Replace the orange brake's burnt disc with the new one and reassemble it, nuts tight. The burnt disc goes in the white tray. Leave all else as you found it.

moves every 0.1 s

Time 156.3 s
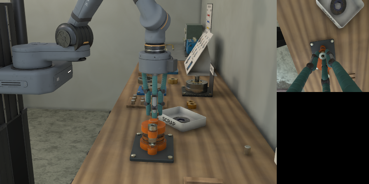C517 R513588484500600500593500536026e478471504

R500503499500558500500
R500503499500558500500
R500503499501558500500
R500503499501558500500
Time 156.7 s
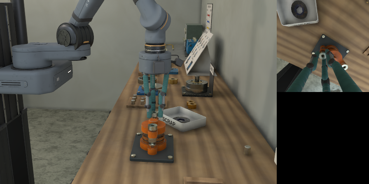C517 R513588484500600500588500452026e478472506

R500503499500558500500
R500503499500558500500
R500503499500558499500
R500503499500558499500
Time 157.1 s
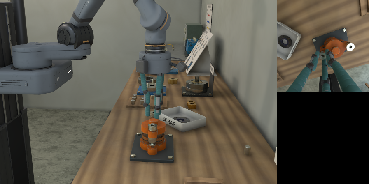C517 R513588484500600500520500402026e478473508

R500503499501558500500
R500503499501554500500
R500503499500534500500
R500503499500513500500
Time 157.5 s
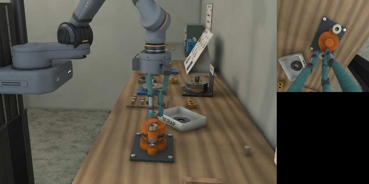C517 R513588484500600500451500413026e478475509

hold
hold
R500503499500496500510
R500503499500489500508
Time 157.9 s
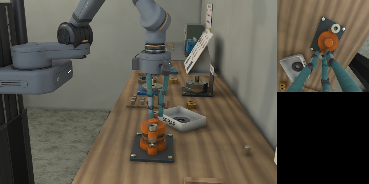C517 R513589484500600500451500413028e478475509

R500502499500471500500
R499499500500453500500
R500499500500446500500
R500500500500444500500
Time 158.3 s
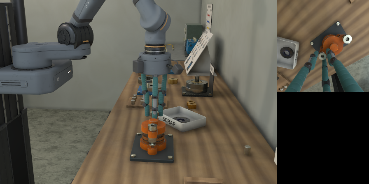C517 R512589484500600500511500401035e478474508

R500500500500444500500
R500499500500444500500
R500500500500444500500
R501500500500444499500
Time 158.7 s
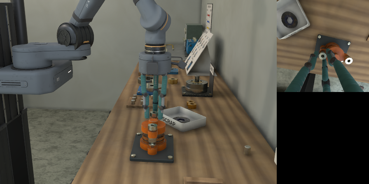C517 R512589484500600500582500443035e478473506

R500500501500444500500
R500500500500444500500
R500500500500444500500
R500500500500444500500
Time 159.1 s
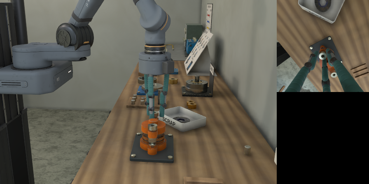C517 R513589484500600500597500526035e478471504

R500500500500444500500
R500500500500444500500
R500500500500444500500
R500500500500444500500
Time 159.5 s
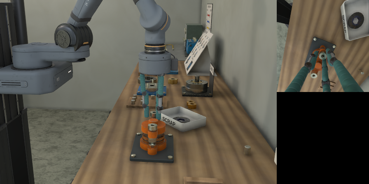C517 R513589484500600500543500590035e478470502

R500499500500444500500
R500499500500444500500
R500500500500444500500
R500500500500445500500
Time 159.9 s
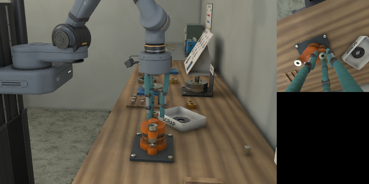C517 R513589484500600500460500592035e477470499

R500500500500444500500
R500500500499444500500
R500500500499444500500
R500500500500444500500
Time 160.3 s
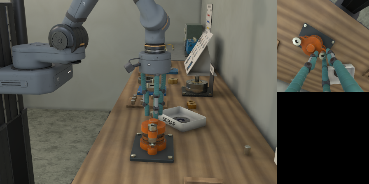C517 R512588484500600500404500529035e476470497

R500500500500444500500
R500500500500444500500
R501499500500444500500
R500499501500448500500
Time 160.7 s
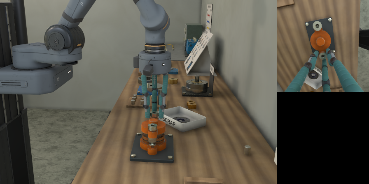C517 R513588484500600500416500446035e475470494

R500500500500468500500
hold
R500500500500499500500
hold
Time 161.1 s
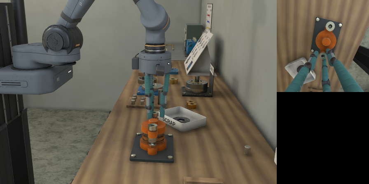C517 R513588484500600501435500424035e475470493

R500500500500501500466
R500500500500504500500
R500500500500511500500
R501500500500529500500
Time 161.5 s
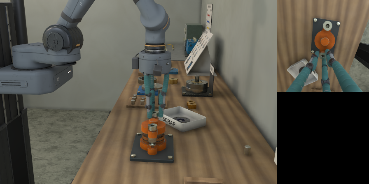C517 R512588484500600501424500434027e475470494

R501500500500547500500
R501500500500555500500
R501500500500557500500
R500500500501556500500
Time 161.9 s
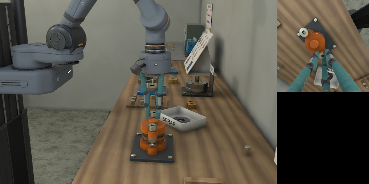C517 R512588484500600500401500512026e476470496

R500500500501556499500
R500500500500556500500
R501500500501557500500e503501509
R500500500501557499500
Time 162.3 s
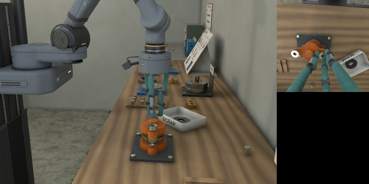C517 R512588484500600500445500583026e477470499

R500500500500556500500
R500500500501556500500
R500500500501557499500
R500500500500557500500
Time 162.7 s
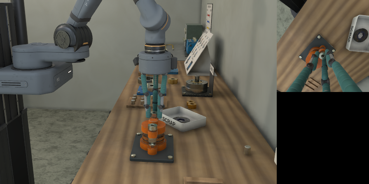C517 R513589484500600500528500596026e477470501

R500500500500556500500
R500500500500556499500
R500500500500557500500
R500500500501557500500
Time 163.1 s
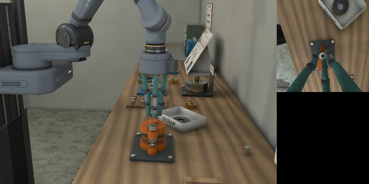C517 R513589484500600500591500541026e478471504

R500500500500556499500
R500500500500556499500
R500500500500556499500
R500500500500557499500
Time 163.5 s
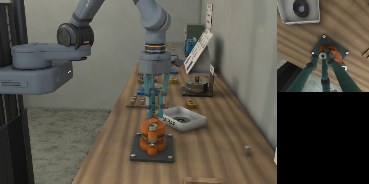C517 R513589484500600500590500457026e478472506

R500500500500557499500
R500500500500557499500
R500500500500556499500
R500500500500556499500
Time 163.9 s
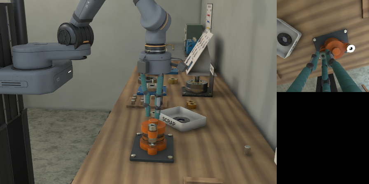C517 R513589484500600500526500403026e478473508

R500500500500556499500
R500500500500557499500
R500500500500553499500
R500500500500533499500
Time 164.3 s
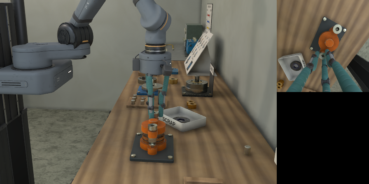C517 R513589484500600500449500414026e478475509

hold
hold
hold
R500500500500496499510
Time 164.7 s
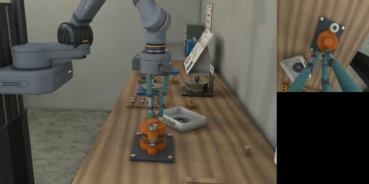C517 R513589484500600500446500416026e478475510

R500500500500489499509
R500500500500471500500
R500500500500453500500
R500500500500445500500
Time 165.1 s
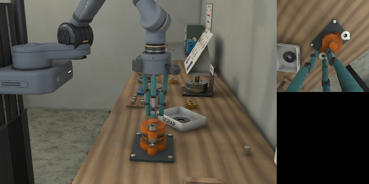C517 R513589484500600501496501400035e478474509

R500500500500443500500
R500500500500443500500
R501500500500444500500
R500500500500443500500
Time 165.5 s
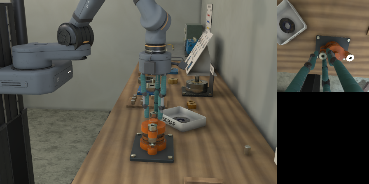C517 R513589484500600500574500433035e478473507

R500500500500443500500
R500500500500444499500
R500500500500444500500
R500500500500444500500
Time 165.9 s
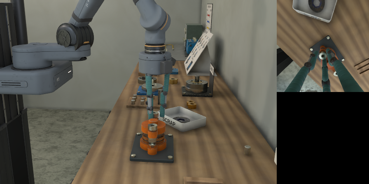C517 R513589484500600500599500513035e478472505

R500500500500443500500
R500500500500444500500
R500500500500444500500
R500500500500444500500
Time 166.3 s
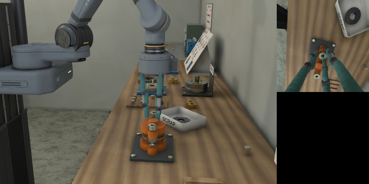C517 R513589484500600500554500584035e478471503

R500500500500443500500
R500500500500443500500
R500500500500444500500
R500500500500444500500
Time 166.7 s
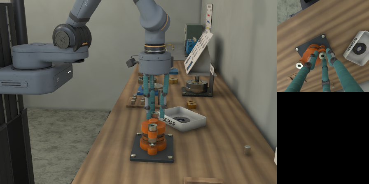C517 R513589484500600500471500596035e477470500

R500500500500444500500
R500500500499444500500
R500500500499444500500
R500500500500444500500
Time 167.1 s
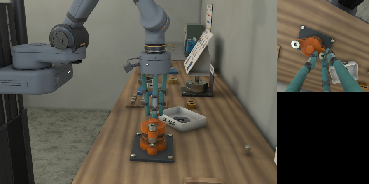C517 R512589484500600500408500540035e476470498

R500500500500444500500
R501500500500443500500
R500500500500444500500
R500500500500444500500
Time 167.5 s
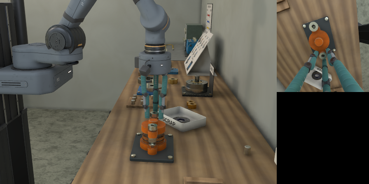C517 R513589484500600501410500456035e475470495

R500500500499447500500
R500500500500468500500
R500500500500489500500
hold
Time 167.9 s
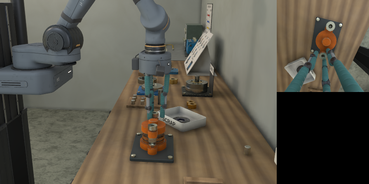C517 R513589484500600500435500424035e475470494

hold
R500500500500505500465
R500500500500512500500
R500500500500529500500
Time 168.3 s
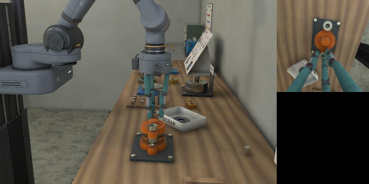C517 R512589484500600500424500434028e475470494

R500500500501547500500
R501500500501555500500
R501500500500556500500
R501500500500557500500
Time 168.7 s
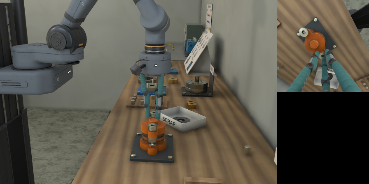C517 R512589484500600500401500511027e476470496

R501500500501557500500
R501500500501556500500
R501500500500556500500
R500500500501556500500
